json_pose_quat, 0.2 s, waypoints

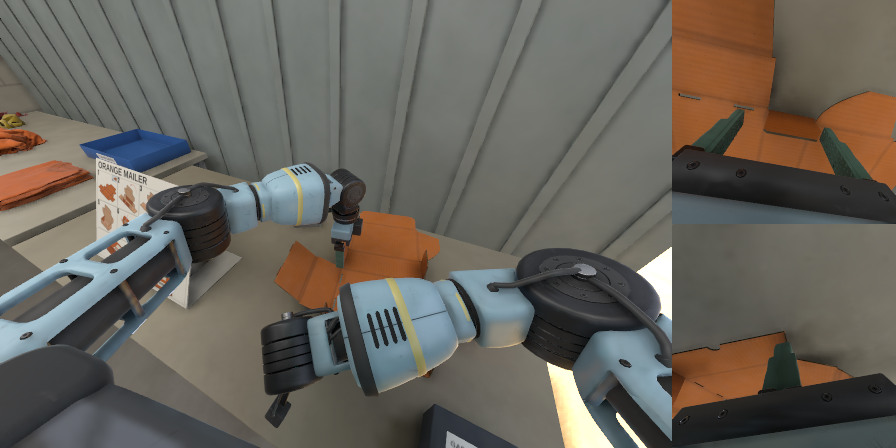R 372 110 48, 41 2 -91, -7 100 -1, 0. L 639 128 57, 1 0 -100, 100 4 1, 100. Base. Camera 198 24 533, 73 22 -64, 28 -96 0
{"right": {"position": [0.372, 0.110, 0.048], "rotation": [0.210, -0.033, 0.977, 0.003], "gripper": 0.000}, "left": {"position": [0.639, 0.128, 0.057], "rotation": [0.004, 0.693, 0.721, 0.002], "gripper": 0.100}, "base": [0.000, 0.000, 0.000]}

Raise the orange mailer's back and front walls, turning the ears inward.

{"right": {"position": [0.387, 0.110, 0.061], "rotation": [0.208, -0.035, 0.977, 0.003]}, "left": {"position": [0.619, 0.128, 0.072], "rotation": [-0.004, 0.689, 0.724, -0.004]}}
